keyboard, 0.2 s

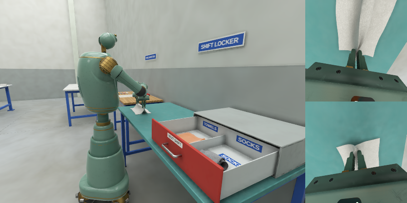R -90 371 1478, 1 100 1, -93 1 -37, 10. L -173 372 1681, 1 100 -1, -93 0 -36, 7. Base. Camera 1265, 0 21 98, 100 -1 0

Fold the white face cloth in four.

R> d27 r25 s17 q1 x4 L> d23 r24 s18 q1 x3
